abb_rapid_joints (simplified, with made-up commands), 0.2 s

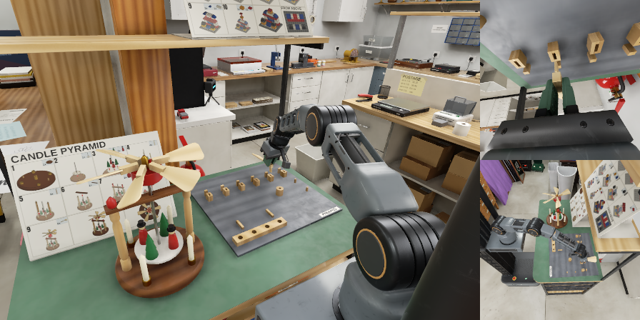R joints 18 65 53 13 41 -29, 716 -189 94, 39 2 -92, -4 100 1, 11. Torso joints 586. Base. Camera -103 389 622, 78 -42 -47, -47 -88 2
MoveAbsJ [18.4,64.9,52.7,12.8,41.5,-28.7], v10, fine, tool0;
g_MoveTo 11.5;
Set_torso [586.0];
Set_base [0.0,0.0,0.0];

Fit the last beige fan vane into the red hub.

MoveAbsJ [17.8,60.6,55.9,12.2,42.6,-27.6], v200, fine, tool0;
g_MoveTo 0.0;
